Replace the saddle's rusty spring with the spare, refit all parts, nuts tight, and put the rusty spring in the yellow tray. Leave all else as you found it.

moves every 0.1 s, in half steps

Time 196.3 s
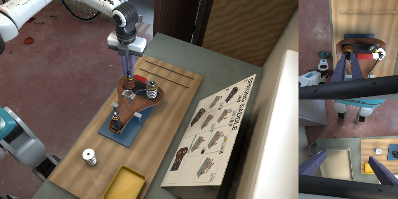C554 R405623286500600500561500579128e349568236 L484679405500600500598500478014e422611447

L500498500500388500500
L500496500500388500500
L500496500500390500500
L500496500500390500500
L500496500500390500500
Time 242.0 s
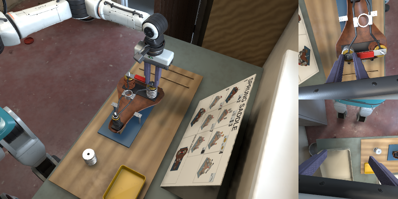C554 R405623286500600500561500579128e349567237 L507681393500600500411500545027e442619431

hold
L500502500500500500485
hold
hold
hold
hold
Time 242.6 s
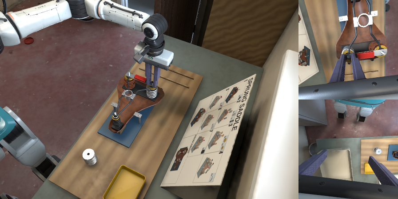C554 R405623286500600500561500579128e349567237 L507681393500600500411500545018e442619431

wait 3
L500494500
L500484500
L500468500
L500458506
L503458536
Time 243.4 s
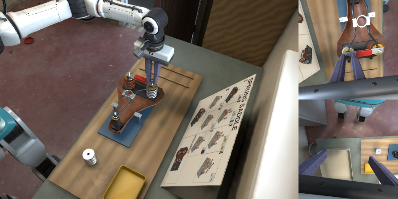C554 R405623286500600500561500579128e349567237 L507675394500600500411500545018e443619431

L508470568
L508510582
L509554581
L506588559
L504608534
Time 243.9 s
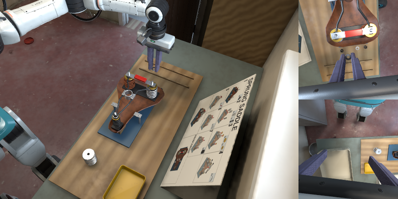C554 R405623286500600500561500579128e349567237 L509682413499600499411500545018e438617436

L502616517
L502612509
L501594504
L500574500
L500550500
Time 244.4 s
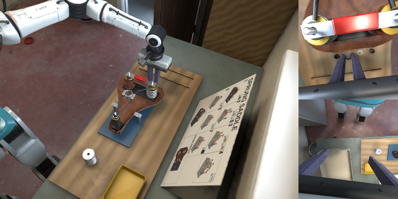C554 R405623286500600500561500579128e349567237 L510710415500600500411500545018e440622434

L500530500500500500510
L500512500500500500509
hold
L500500500
hold
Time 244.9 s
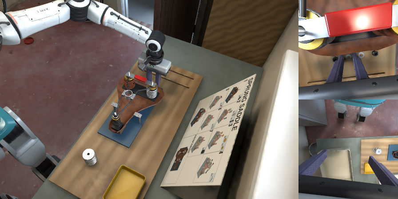C554 R405623286500600500561500579128e349567237 L510714415500600500411500545027e440623433

hold
L500486500500504500500
L500468500500512500500
L499440498500532500500
L497416495500558500500
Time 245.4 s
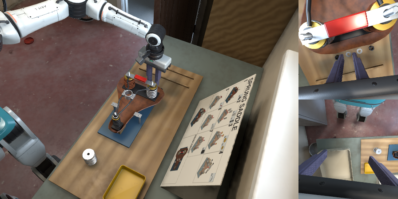C554 R405623286500600500561500579128e349567237 L509704415500600500420500560027e439621434

L492402490500580500500
L488400483500594500497
L485410476500600500500
L481424468500600500500
L476438463500600502500
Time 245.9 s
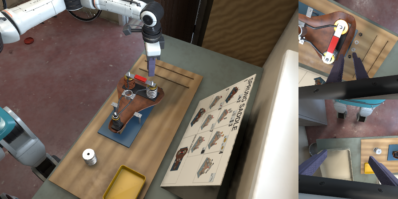C554 R405623286500600500561500579128e349567237 L505680409501600499498501600024e436615438

L473450458500602502500
L471464451500602500500
L468474447500602500500
L467482442500602500500
L464490439500600500500
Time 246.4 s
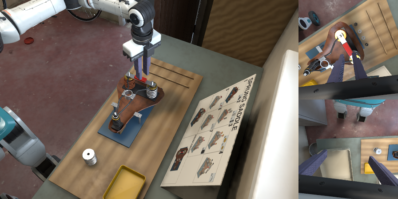C554 R405623286500600500561500579128e349567237 L497672394501600500581500558024e436615438

L462496437500600500500
L462500437500602502500
L462502437500602502500
L462502437500600500500e516506485
L462502439500600500500e517504484
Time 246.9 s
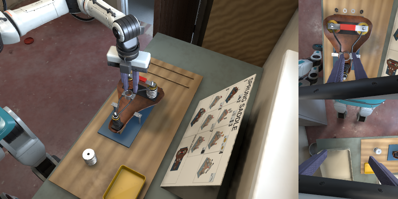C554 R405623286500600500561500579128e349567237 L487671377500600500594500467024e439617435

Re500496500 L462502437500602500500e519506480
L462502437500602500500e522512477
L462502439500600500500e523512475
L465506444500592502500e520512476
L471508451500582502500e518512478
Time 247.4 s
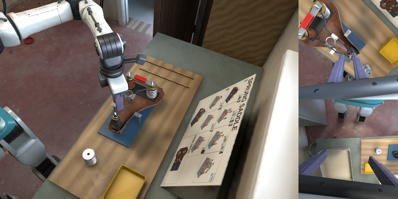C554 R405623286500600500561500579128e348567237 L477673361500600500530500405024e445619428

L480510466500560500500e512510484
L488508481498536500500e507504489
L496504491498516501500e503500495
hold
L500500500500500500500
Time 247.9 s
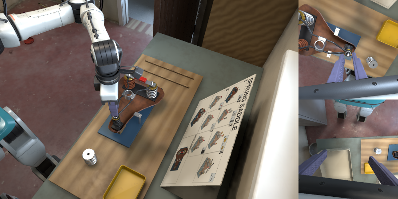C554 R405623286500600500561500579128e348567237 L475674357500600500506500400024e447621425

hold
L500502500
L500514500
L500526500
L500530500500502500500
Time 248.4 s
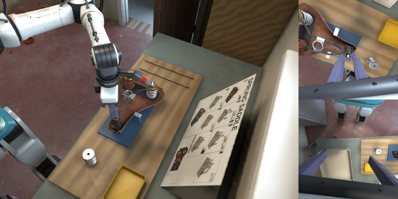C554 R405623286500600500561500579128e348567237 L475678357500600500506500400024e446621426

L500528500
L500516500
hold
L500500500
L500500500500500500476
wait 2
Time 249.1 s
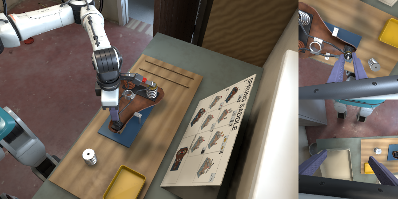C554 R405623286500600500561500579128e348567237 L474681357500600500505500400024e446622426

hold
hold
hold
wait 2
L500500500500452500500
L500500500500406500500
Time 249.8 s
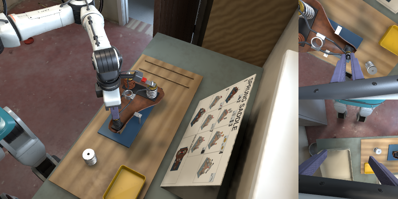C554 R405623286500600500561500579128e348567237 L474681357500600500529500404014e446622426

L500500500500390500500
L500500500500388500500
L500500500500388500500
L500500500500388500500
L500500500500388500500
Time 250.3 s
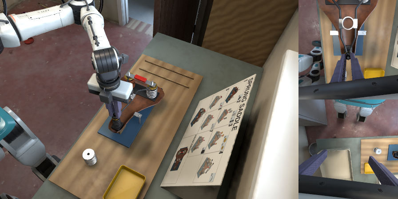C554 R405623286500600500561500579128e348567237 L475681357500600500598500478014e446622426

L500500500500388502500
L500500500500388502500e500496502
L500500500500388500500
L500500500500388500500
L500500500500388502500
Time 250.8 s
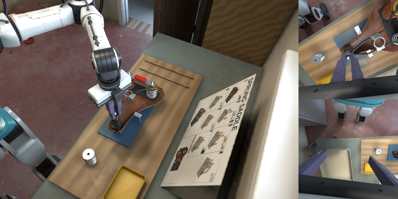C554 R405623286500600500561500579128e348567237 L475681357500600500567500575014e446622426

L500500500500388502500
L500500500500388500500
L500500500500388500500
L500500500500388500500e499494504
L500500500500388500500
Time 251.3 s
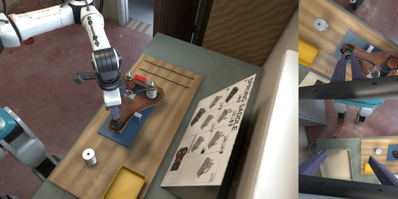C554 R405623286500600500561500579128e348567237 L475680357500600500467500595014e446622426

L500500500500388502500
L500500500500388500500
L500500500500388500500
L500500500500388500500
L500500500500396500510
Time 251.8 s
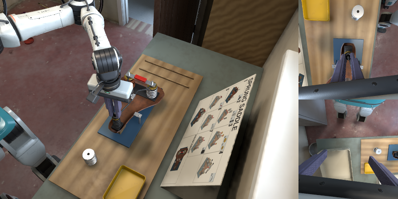C554 R405623286500600500561500579128e348567237 L475680357500600500402500519014e446623426

L500500500500434500500
hold
hold
L500500500500500500500
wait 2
L500500500498548500500
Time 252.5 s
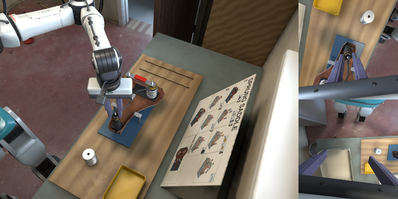C554 R405623286500600500561500579128e348567237 L475680357500600500400500504024e446623426

L500500500498598500500
L500500500500614500500
L500500500500614500500e503492497
L500500500500616500500
L500500500500616498500
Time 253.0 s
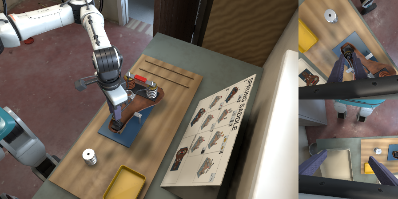C554 R405623286500600500561500579128e348567237 L475680357500600499456501590024e446622426

L498500500500616498500
L500500500500616500500
L500500500500614500500
L500500500500614500500
L500500500500616498500
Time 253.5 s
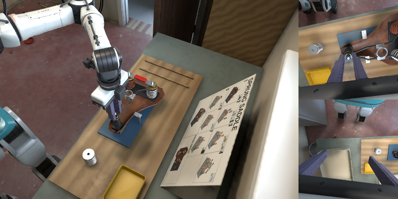C554 R405623286500600500561500579128e348567237 L474680357500600499559501581024e446622426

L500500500500616498500
L500500500500614500500
L500500500500614500500
L500500500500616498500
L500500500500616498500e500496502
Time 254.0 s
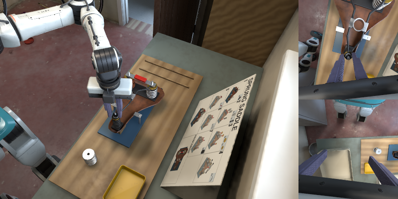C554 R405623286500600500561500579128e348567237 L474680357500600500599500485024e446623426

L500500500500614500500
L502500500500614500500
L500500500500616500500
L500500500500616498500
L500500500500616498500
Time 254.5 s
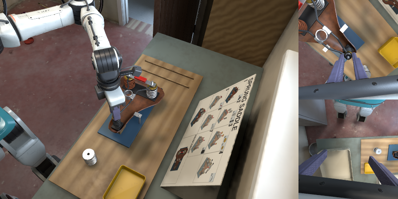C554 R405623286500600500561500579128e348567237 L474680357500600500532500405024e446622426

L500500500500614500500
L500500500500614500500e500494502
L500500500498608500476
L500500500498568500500
hold
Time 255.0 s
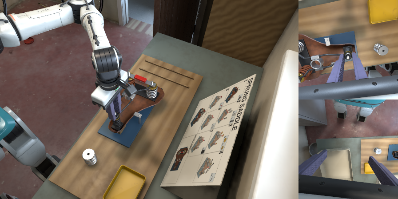C554 R405623286500600500561500579128e348567237 L474680357500600499451499413020e446622426

hold
hold
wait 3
L500500500500452500500
L500500500500404500500
L500500500500386500500
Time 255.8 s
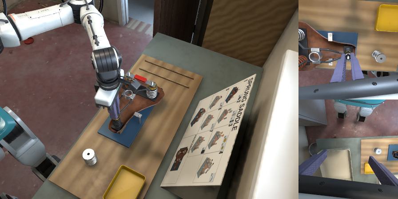C554 R405623286500600500561500579128e348567237 L474680357500600499484499401014e446622426

L500500500500386502500
L500500500500386502500
L500500500500384502500
L500500500500384502500
L500500500500384502500e503492497
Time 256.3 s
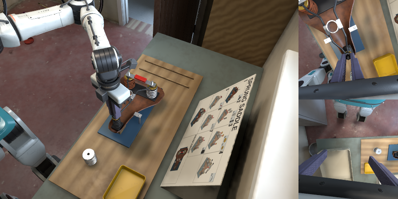C554 R405623286500600500561500579128e348567237 L474680357500600499573499432014e446623426

L500500500501384502500
L500500500500386502500
L500500502500386500500
L500500502500384500500
L500500500500384502500
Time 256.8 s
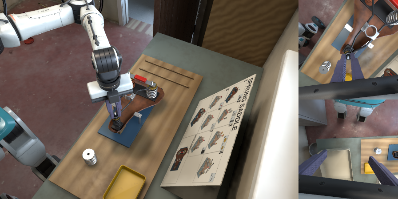C554 R405623286500600500561500579128e348567237 L475680357501600499590500544014e446622426

L500500500500384502500
L500500500500386502500
L498500500500386502500
L498500500500384502500
L498500500500384502500
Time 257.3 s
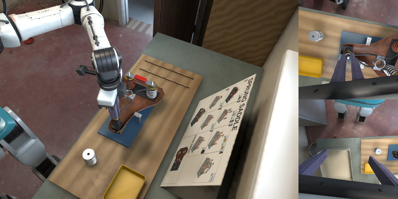C554 R405623286500600500561500579128e348567237 L475680357500600500503500600014e446623426

L498500500500386502500
L498500500500386502500e500494502
L498500500500384502500
L498500500500384502500
L498500500500384500500
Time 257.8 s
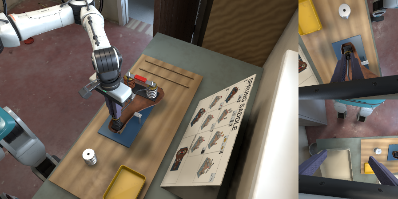C554 R405623286500600500561500579128e348567237 L475680357500600500413500549014e446622426

L498500500500392500510
L500500500500434500500
L500500500498478500500
hold
L500500500500500500500
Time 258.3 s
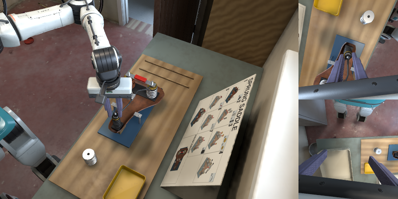C554 R405623286500600500561500579128e348567237 L474680357500600499400500499024e446622426

hold
hold
hold
L500500500500548500500
L500500498500596500500
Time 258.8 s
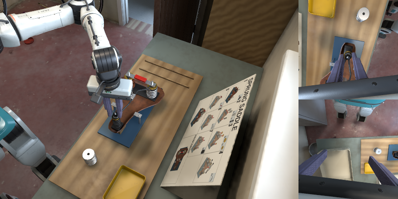C554 R405623286500600500561500579128e348567237 L474680357500600500403500524024e446622426

L500500500500614500500
L500500500500616500500
L500500500500616500500
L500500500500616500500e500496502
L500500500500614498500
